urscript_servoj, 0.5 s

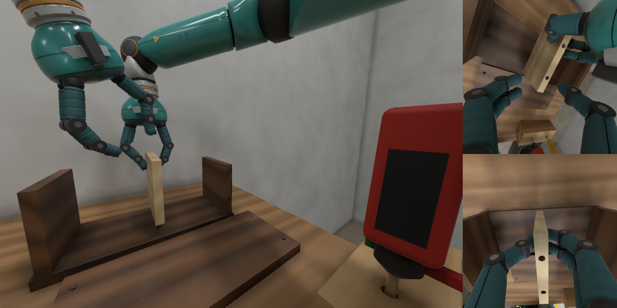R joints 129 47 -102 77 -65 78 -37, 574 -95 137, -4 0 -100, -2 -100 0, 9, tips 0 -12 145, 12 15 146, -12 15 146. L joints 126 49 -81 105 -81 62 18, 487 -59 202, 17 -39 -90, 36 -83 43, 54, tips 0 36 146, 12 -35 147, -12 -35 147. Torso joints 401. Base. Camera 175 -52 208, 82 -56 -14, -57 -83 0
servoj([2.2479, 0.8116, -1.7748, 1.3365, -1.1279, 1.3690, -0.6533]) # right
rq_move(236) # right
set_thumb([0.000, -0.012, 0.145]) # right
set_index([0.012, 0.015, 0.146]) # right
set_middle([-0.012, 0.015, 0.146]) # right
servoj([2.1951, 0.8614, -1.4174, 1.8322, -1.4191, 1.0854, 0.3135]) # left
rq_move(145) # left
set_thumb([0.000, 0.036, 0.146]) # left
set_index([0.012, -0.035, 0.147]) # left
set_middle([-0.012, -0.035, 0.147]) # left
set_torso([0.401])
set_base([0.000, 0.000, 0.0000])

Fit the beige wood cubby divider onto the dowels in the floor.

servoj([2.2373, 0.8015, -1.7789, 1.3341, -1.1340, 1.3642, -0.6490]) # right
rq_move(255) # right
set_thumb([0.000, 0.021, 0.124]) # right
set_index([0.012, -0.013, 0.132]) # right
set_middle([-0.012, -0.013, 0.131]) # right
set_thumb([0.000, 0.036, 0.145]) # left
